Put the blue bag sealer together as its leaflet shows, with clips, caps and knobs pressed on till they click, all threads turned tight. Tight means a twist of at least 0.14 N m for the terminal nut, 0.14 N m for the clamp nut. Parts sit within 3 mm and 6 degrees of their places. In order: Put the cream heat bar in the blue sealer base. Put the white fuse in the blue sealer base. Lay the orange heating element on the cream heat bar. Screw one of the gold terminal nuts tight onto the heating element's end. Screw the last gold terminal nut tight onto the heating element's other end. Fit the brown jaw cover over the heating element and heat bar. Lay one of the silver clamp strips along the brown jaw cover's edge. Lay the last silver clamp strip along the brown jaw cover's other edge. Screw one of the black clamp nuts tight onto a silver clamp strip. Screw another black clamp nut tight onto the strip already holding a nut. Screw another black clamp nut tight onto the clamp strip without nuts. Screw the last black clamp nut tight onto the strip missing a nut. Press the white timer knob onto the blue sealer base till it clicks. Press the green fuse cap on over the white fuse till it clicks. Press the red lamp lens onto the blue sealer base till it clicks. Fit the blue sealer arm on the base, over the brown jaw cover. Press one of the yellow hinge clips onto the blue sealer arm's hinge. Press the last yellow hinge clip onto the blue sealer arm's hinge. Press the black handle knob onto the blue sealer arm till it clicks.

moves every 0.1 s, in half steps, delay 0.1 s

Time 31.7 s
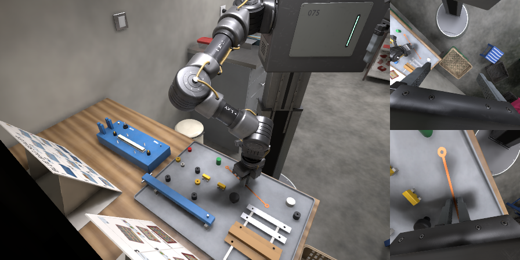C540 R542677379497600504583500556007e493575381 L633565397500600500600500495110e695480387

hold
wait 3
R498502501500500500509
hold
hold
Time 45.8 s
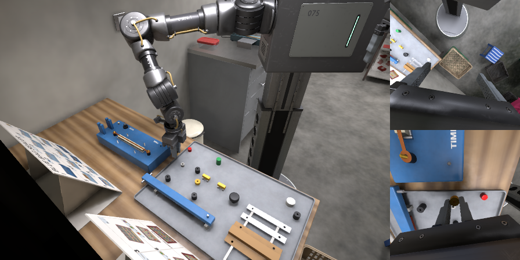C540 R474665409500600500533500594021e448554447 L633565397500600500600500495110e695480387

R459464498500382500500
R459468498500382500500
R459472498500384500500
R457476499498382501500
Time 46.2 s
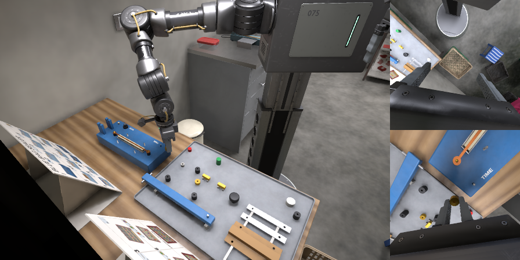C540 R467657409500600500461500592021e447551454 L632565397500600500600500495110e695480387

R459480498498382501500
R458482501498380501500
R459484498501382502500
R459486498501382502500
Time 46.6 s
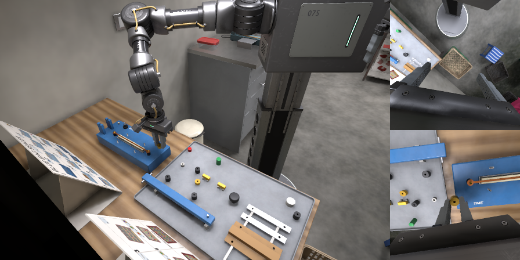C540 R459653409500600500408501540021e447550459 L633565397500600500600500495110e695480387

R459490498501382502500
R458494501500380500500
R460500500500384500500e500504509 Le502500499
R466510499498402501500
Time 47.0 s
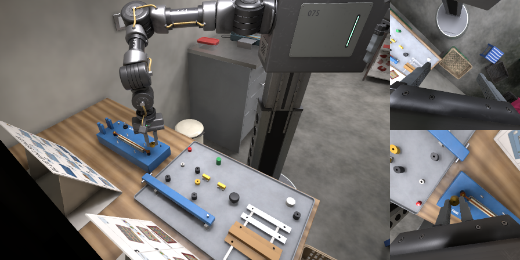C540 R451651409500600500406500465021e447549460 L633565397500600500600500495110e695480387

R474518497498422501500
R485522501500454500500
R493520499500480500500
R500512500
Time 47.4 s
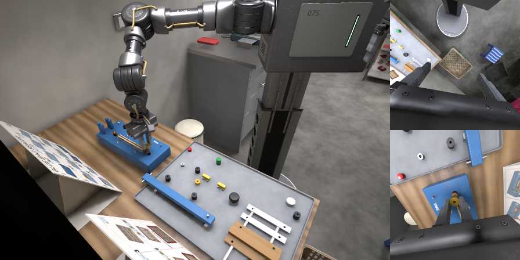C540 R446654409500600500437500423021e447550459 L632565397500600500600500495110e695480387

hold
R500500500
R500500500
hold
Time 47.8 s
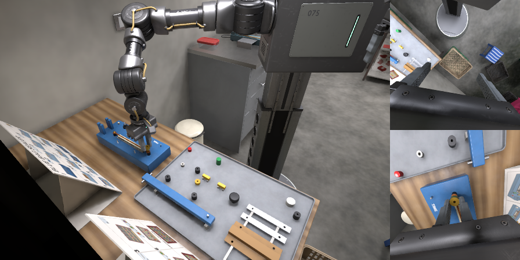C540 R446656409500600500438500422021e447550459 L633565397500600500600500495110e695480387

R502500499500498500500
hold
hold
hold
hold
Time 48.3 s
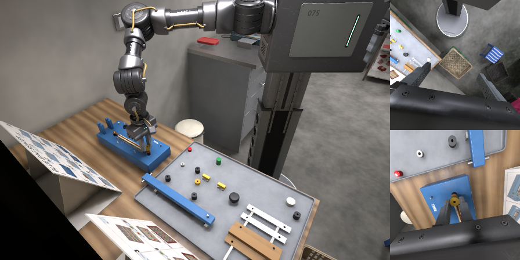C540 R446656409500600500439500421021e447551458 L633565397500600500600500495110e695480387

R501500502
R501502502
R501506502
R500510500
R500512500
R500512500
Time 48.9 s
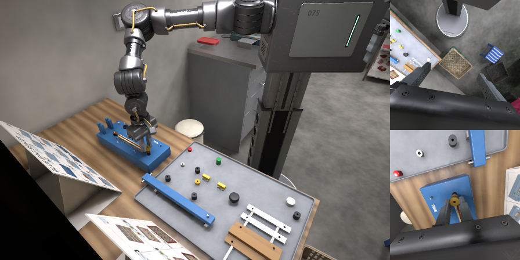C540 R446657409500600500439500421021e447551458 L633565397500600500600500495110e695480387

hold
hold
hold
R501500502500550500500
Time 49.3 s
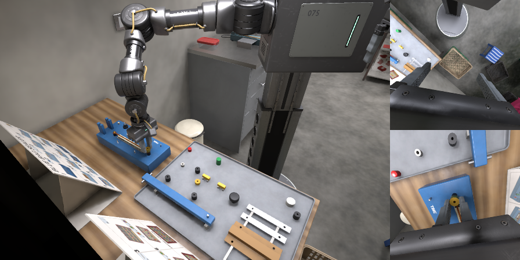C540 R446658409500600500439500421021e447551457 L633565397500600500600500495110e695480387

R504500503500598500500
R504500503500632500500
R504500503500636500500
R505500502500638500500
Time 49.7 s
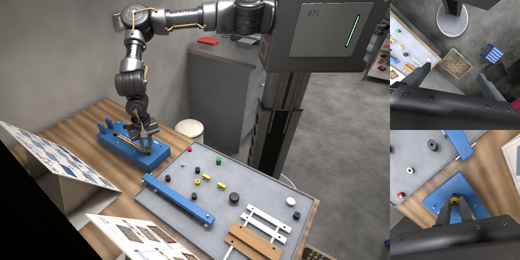C540 R446658409500600500409500459021e447551457 L633565397500600500600500495110e695480387

R504500500500638500500
R504500500500638500500
R504500498500636500500
R504500498500636500500
